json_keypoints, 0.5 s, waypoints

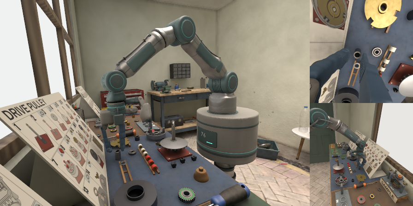R 674 65 49, -1 1 -100, -99 10 1, 31. Base. Camera 789 606 300, -44 -88 -16, -89 46 -5
{"arm": {"points": [674.9, 64.1, 168.9, 699.0, 62.1, 48.6, 648.2, 67.5, 49.2]}, "base": [0.0, 0.0, 0.000]}

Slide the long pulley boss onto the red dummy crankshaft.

{"arm": {"points": [676.6, 62.5, 146.8, 700.9, 60.4, 26.6, 650.1, 65.7, 27.1]}, "base": [0.1, -0.1, 0.000]}
